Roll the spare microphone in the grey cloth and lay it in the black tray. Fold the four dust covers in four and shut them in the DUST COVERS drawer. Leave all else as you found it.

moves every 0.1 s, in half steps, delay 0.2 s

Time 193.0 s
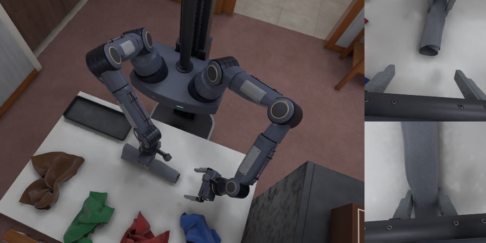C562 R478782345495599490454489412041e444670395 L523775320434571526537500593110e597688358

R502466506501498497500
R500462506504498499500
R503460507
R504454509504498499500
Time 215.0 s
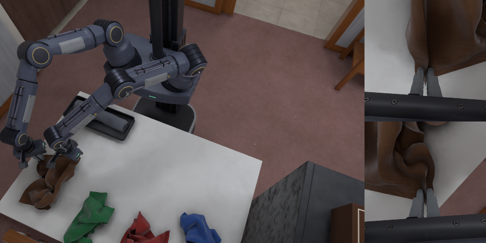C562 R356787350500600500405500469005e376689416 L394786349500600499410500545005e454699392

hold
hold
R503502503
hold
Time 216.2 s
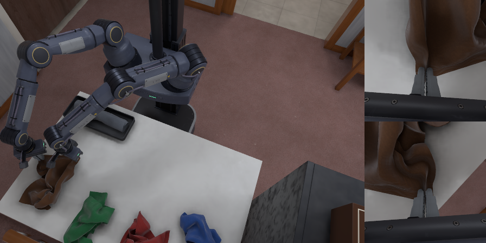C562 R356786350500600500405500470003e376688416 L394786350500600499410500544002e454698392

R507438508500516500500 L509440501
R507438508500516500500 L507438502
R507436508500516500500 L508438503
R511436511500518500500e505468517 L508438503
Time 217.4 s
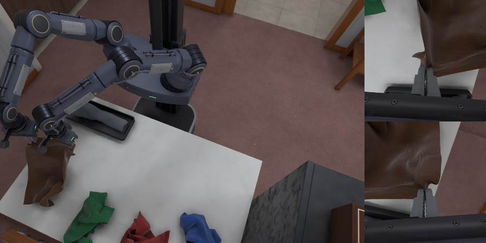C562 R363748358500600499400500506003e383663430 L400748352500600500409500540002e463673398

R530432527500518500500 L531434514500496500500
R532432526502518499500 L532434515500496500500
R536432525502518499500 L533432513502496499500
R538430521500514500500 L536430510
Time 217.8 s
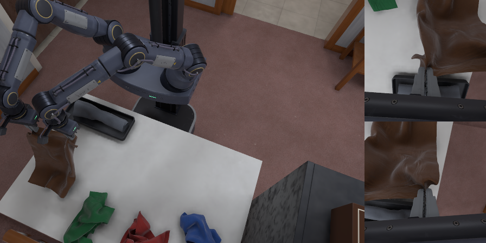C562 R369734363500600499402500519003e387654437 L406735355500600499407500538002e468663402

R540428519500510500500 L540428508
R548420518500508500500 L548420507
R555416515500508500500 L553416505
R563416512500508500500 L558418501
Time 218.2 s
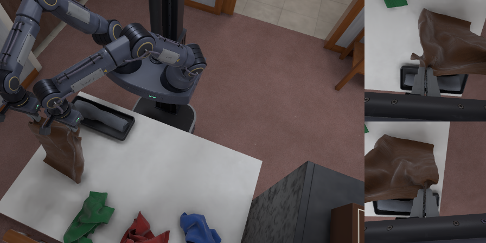C562 R377720367500600500404500527003e392648444 L413720357500600500407500537002e476655405

R566420510502508499500 L562420499
R570430509502508499500 L566428500
R572440508500508500500 L569438501
R573454506500508500500 L571456500
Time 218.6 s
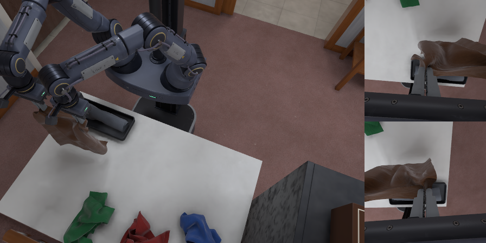C562 R390704369500600500406500533003e397644447 L425704357500600500407500537002e486648407

R576470507500506500500 L571470500
R578486506 L575484500
R575494505 L575494500
R581498503 L579498499
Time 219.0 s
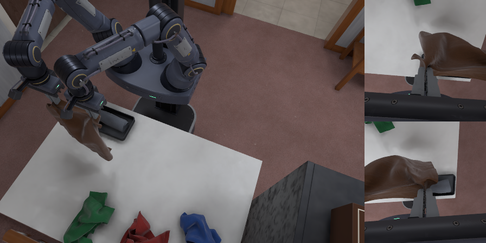C562 R405697370500600500407500537003e401642449 L440697356500600500407500537002e497642410

R585500503 L584500499
R587500502 L585500499
R591498501 L590498499
R594498498 L594498498
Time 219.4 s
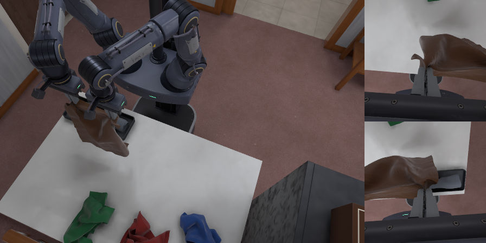C562 R422697370500600500407500537003e406641447 L456697356500600500407500537002e510638413

R595498497 L596498499
R600500497 L600498497
R602500497 L602498497
R606500495 L606498497
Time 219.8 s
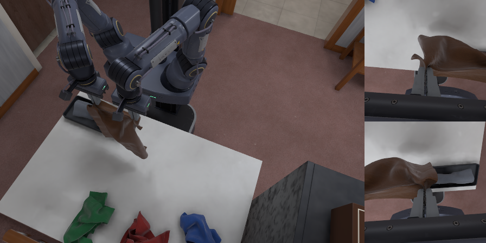C562 R441697370500600500407500537003e413641443 L476697355500600500407500537002e525636417

R607498492 L608498496
R610498491 L611498497
R607500492 L606498497
R567500495 L568498499
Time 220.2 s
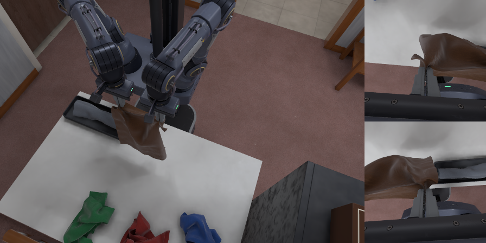C562 R463697368500600500407500537003e424643435 L498697354500600500407500537002e538636421

hold
R496498501
L494498502
hold
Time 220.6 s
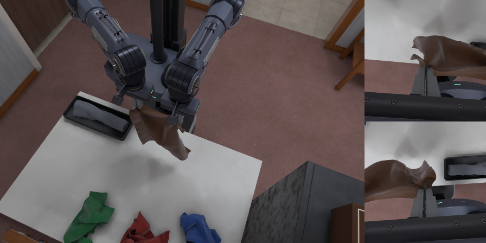C562 R472697367500600500407500537003e429645432 L507697353500600501407500537002e542637423

hold
hold
R495500504 L495498504
R495500504500502500500
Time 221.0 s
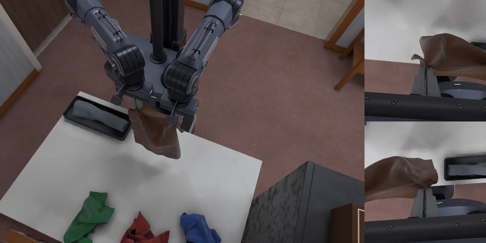C562 R472697367500600500407500537003e429645432 L507697353500600500407500537002e542637423

hold
hold
hold
hold
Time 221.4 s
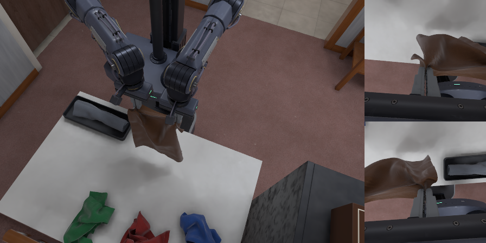C562 R472697367500600500407500537003e429645432 L506697353500600500407500537002e542637423

hold
hold
hold
hold
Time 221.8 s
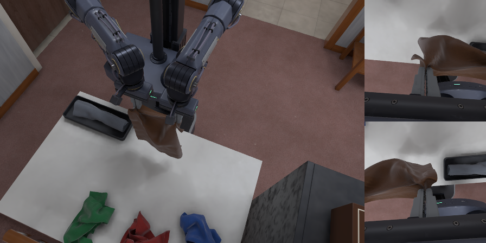C562 R472697367500600500407500537003e429645432 L506697353500600500407500537002e542637423

hold
hold
hold
hold
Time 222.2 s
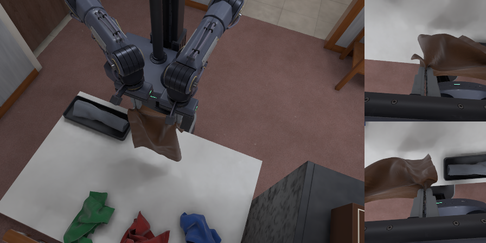C562 R472697367500600500407500537003e429645432 L506697353500600500407500537002e542637423

hold
hold
hold
hold
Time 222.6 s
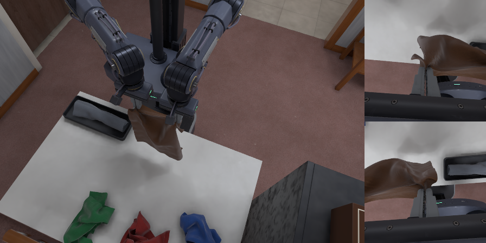C562 R472697367500600500407500537003e429645432 L506697353500600500407500537002e542637423

hold
hold
hold
hold
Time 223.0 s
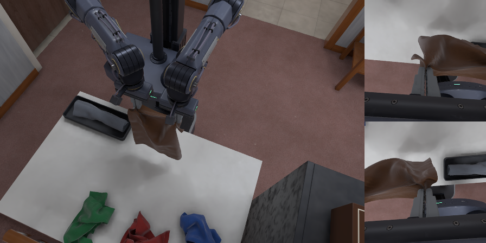C562 R472697367500600500407500537003e429645432 L506697353500600500407500537002e542637423

hold
hold
hold
hold
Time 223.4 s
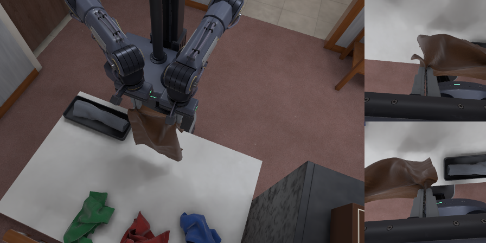C562 R472697367500600500407500537003e429645432 L506697353500600500407500537002e542637423

hold
hold
hold
hold
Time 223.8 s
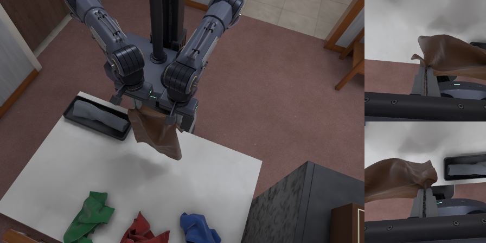C562 R472697367500600500407500537003e429645432 L506697353500600500407500537002e542637423

hold
hold
hold
hold
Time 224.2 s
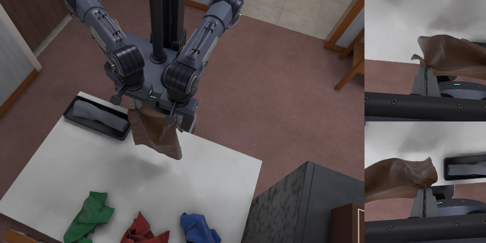C562 R472697367500600500407500537003e429645432 L506697353500600500407500537002e542637423

hold
hold
hold
hold
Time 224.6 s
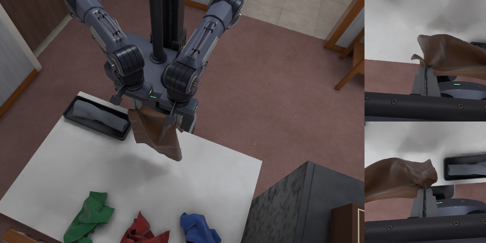C562 R472697367500600500407500537003e429645432 L506697353500600500407500537002e542637423

hold
hold
hold
hold
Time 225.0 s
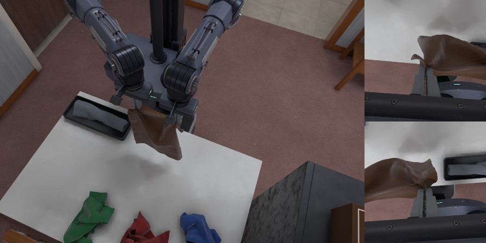C562 R472697367500600500407500537003e429645432 L506697353500600500407500537002e542637423

hold
hold
R526508516e506502498 L526510516
R552520529e514502499 L552520529
R566526536 L564524537
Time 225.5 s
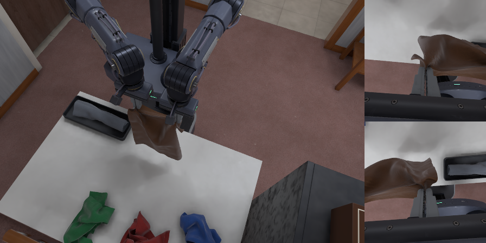C562 R473698368500600500407500537003e429645432 L508698354500600500407500537002e543637424

R559526535 L559524535
R551526532 L551528532
R546528529 L546530529
R541528529 L541528529
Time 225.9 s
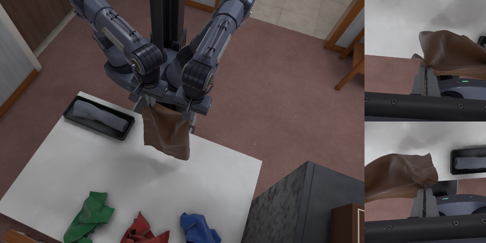C562 R486704374500600500407500537003e434645433 L520704361500600500407500537002e553639432

R536530527 L536528527e537516524
R531530524 L531530524e534516521
R528532521 L526530522e526512518
R522532517 L522530517e515506516
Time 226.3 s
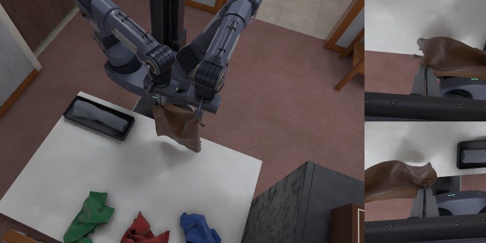C562 R494710379500600500407500537003e437645433 L528710366500600500407500537002e561642436

R517532515 L517532517
R511532511 L511534511
R506534509 L507534508
R500536506 L500534506
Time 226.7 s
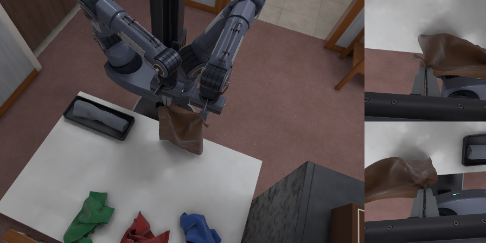C562 R498717382500600500407500537003e439645432 L532717368500600500407500537002e563643439

R494536507 L496536506
R490540506 L490540506
R486540508 L486540508498500501500
R484540508 L484538508
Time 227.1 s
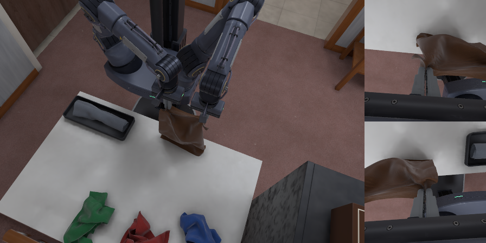C562 R497725382500600500407500537003e439646432 L532725369500600501407500537002e561642438

R483536507 L483536507
R480534504 L481534505
R475530501 L477530501
R471528496 L470526495
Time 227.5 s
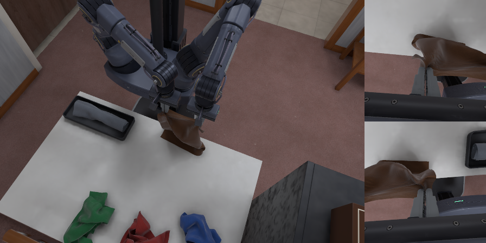C562 R494733383500600500407500537003e438646431 L529733370500600500407500537002e557641435

R464526490 L464524490
R462524485 L462524485
R460524481 L462524480
R463524478 L463524478
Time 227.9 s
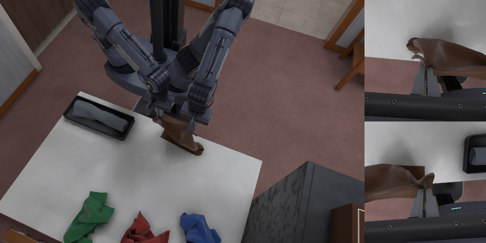C562 R487739381500600500407500537003e435647429 L522739368500600500407500537002e549638428

R465524477 L468524478
R469526476 L469526476
R471526475 L470526473
R472528472 L471528470
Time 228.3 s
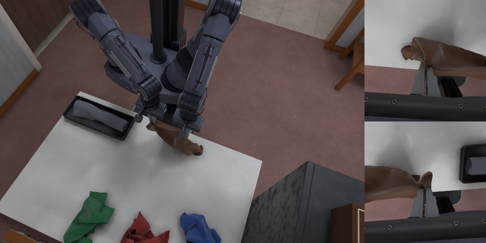C562 R480744376500600500407500537003e432649426 L515744362500600500407500537002e538637420

R470528469 L472528468
R471530464 L472528466
R473528463 L471526464
R473528463 L473528463
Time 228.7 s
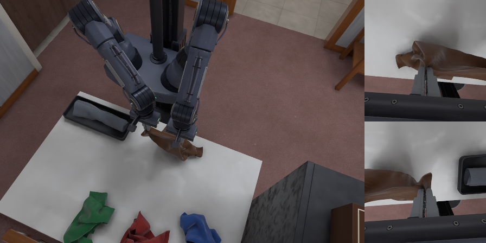C562 R475750369500600500407500537003e431653421 L510750355500600500407500537002e527638410

R475528463 L475528463
R476526462 L476526462
R478526461 L478524461
R480526461 L480524461
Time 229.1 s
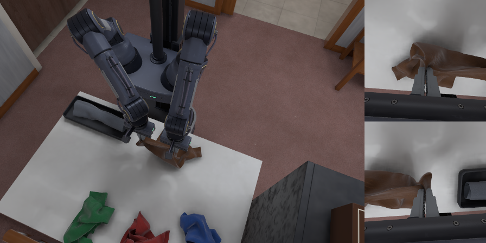C562 R470756361500600500407500537003e430658416 L505756347500600500407500537002e519642401

R482524460 L482524460
R482522460 L484522459
R482524460 L484522459
R482524460e493538471 L482522460e470530462
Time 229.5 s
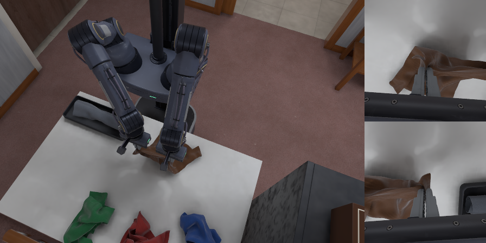C562 R466762352500600500407500537003e430664410 L501762339500600500407500537002e514647392

R482522460 L482522460
R482522460 L482522460
R482522460 L484522459
R484520459 L482520460
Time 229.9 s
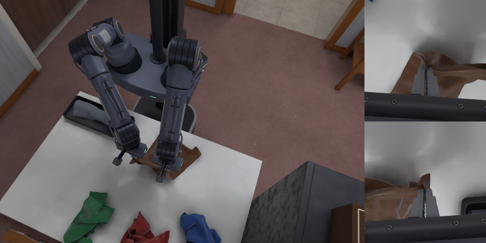C562 R462767343500600500407500537003e429672404 L497767330500600500407500537002e509653385

R483520462 L483520462
R488512475 L488512475
R494504491498500501500
hold
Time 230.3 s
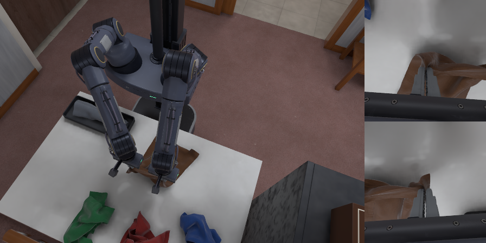C562 R459771336500600500407500537003e429679400 L494771322500600500407500537002e506659379

hold
hold
R499498503
hold
R499496503 L496498501
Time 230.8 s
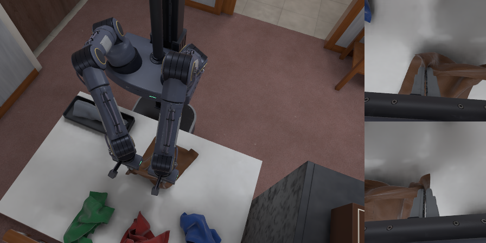C562 R459771335500600500407500537003e430679400 L494771322500600500407500537002e506659379

hold
hold
hold
hold
hold
